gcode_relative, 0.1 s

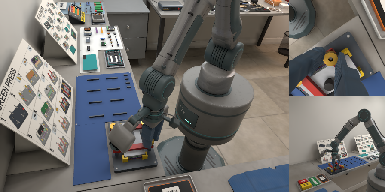R 482 160 60, 4 1 -100, 92 39 4, 25. Base. Camera 754 541 657, -41 -65 -64, -87 49 6

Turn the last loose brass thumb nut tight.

G91 G1 X-0.2 Y-3.2 Z-0.1 A0.1 B0.0 C-12.9 S16.9
